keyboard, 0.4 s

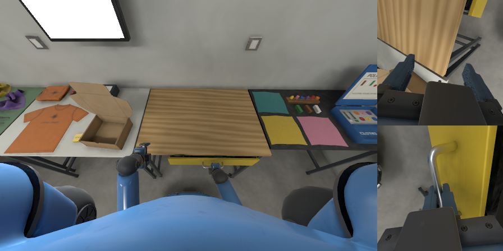R 174 906 254, 1 86 50, 0 -50 86, 12. L -233 671 267, 0 83 56, -1 56 -83, 92. Base. Head 0 56. Camera 1601, 0 83 56, 100 0 0

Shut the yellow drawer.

R> w2 x4
